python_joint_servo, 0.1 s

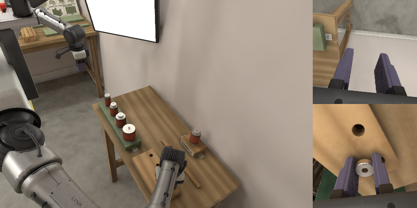R joints 64 72 -82 114 76 -78 -26, 426 -389 43, 0 0 -100, 93 -37 0, 24. L joints 120 71 -122 137 94 -81 -122, 349 310 188, 0 0 -100, 7 100 0, 35. Torso joints 273. Base. Camera 131 -699 842, 42 61 -67, 85 -53 6
right.servo_j([1.118, 1.257, -1.431, 1.982, 1.327, -1.361, -0.446])
right.gripper.move(0.024)
left.servo_j([2.102, 1.246, -2.135, 2.391, 1.640, -1.417, -2.123])
left.gripper.move(0.035)
torso.move(0.273)
base.move(0.000, 0.000, 0.000)

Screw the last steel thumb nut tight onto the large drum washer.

right.servo_j([1.169, 1.269, -1.394, 2.025, 1.375, -1.435, -0.501])
right.gripper.move(0.014)
